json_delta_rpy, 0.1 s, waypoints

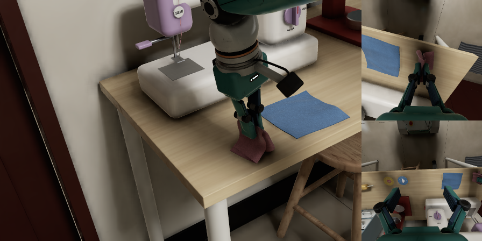R 550 24 989, 0 0 -100, 0 100 0, 96. L 627 349 800, 3 -15 -99, -17 97 -15, 4. Camera 134 689 1214, 77 -33 -54, -47 -87 -13

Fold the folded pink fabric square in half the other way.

{"right": {"position": {"x": -0.2, "y": -0.1, "z": 0.0}}, "left": {"position": {"x": -0.4, "y": 0.7, "z": -0.2}, "rotation": {"roll": -1.4, "pitch": -0.1, "yaw": 0.0}, "grip": 0.07}}
